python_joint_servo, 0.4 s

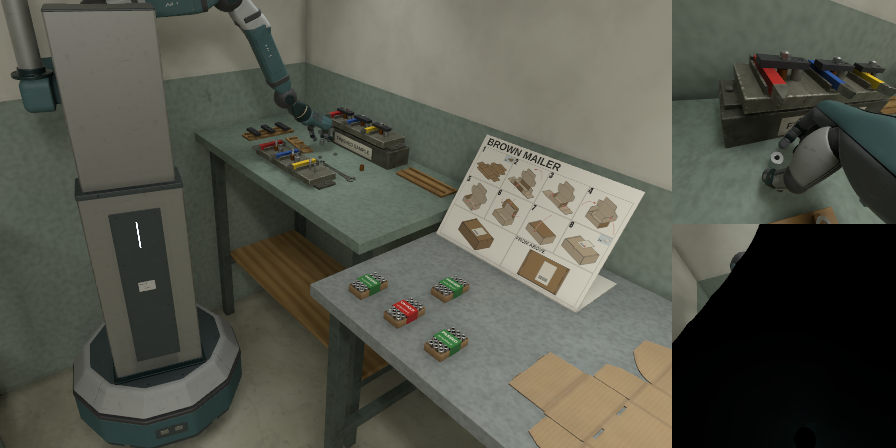R joints 86 74 83 -22 41, 145 -663 874, 42 -22 -88, -46 -89 0, 21, tips 16 21 124, 15 71 125, 6 43 74. Torso joints 820. Base. Camera -1495 8 1536, 79 -36 -50, -39 -92 4
arm.servo_j([1.494, 1.290, 1.440, -0.380, 0.721])
arm.gripper.move(0.021)
arm.move_thumb(0.016, 0.021, 0.124)
arm.move_index(0.015, 0.071, 0.125)
arm.move_middle(0.006, 0.043, 0.074)
torso.move(0.820)
base.move(0.000, 0.000, 0.000)

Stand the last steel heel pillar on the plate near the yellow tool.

arm.servo_j([1.495, 1.302, 1.432, -0.384, 0.720])
arm.gripper.move(0.013)
arm.move_thumb(0.016, 0.027, 0.124)
arm.move_index(0.016, 0.062, 0.124)
arm.move_middle(0.006, 0.044, 0.073)
